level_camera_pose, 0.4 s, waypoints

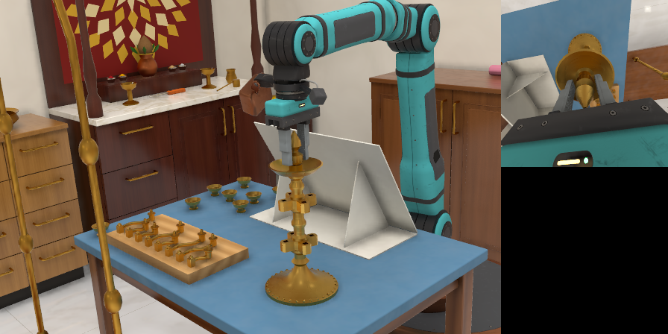R 66 349 1204, 0 100 0, -71 1 -70, 38. Base. Camera 642, -2 29 96, 100 7 0
R517587551500600500429501430038 B500500500

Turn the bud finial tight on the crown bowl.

R516587551500600500528500404038
